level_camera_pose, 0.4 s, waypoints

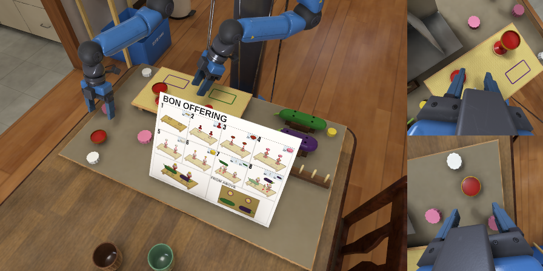R -395 771 695, -11 97 -22, -90 0 43, 77. L -40 712 746, -48 86 -17, -34 0 94, 46. Base. Camera 1595, -3 80 60, 100 3 0
R401693424489597478410500543077 L490678437452586483466500594046 B500500500

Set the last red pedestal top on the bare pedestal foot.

R396700409485594470410500544077 L514675437452586483466500594046
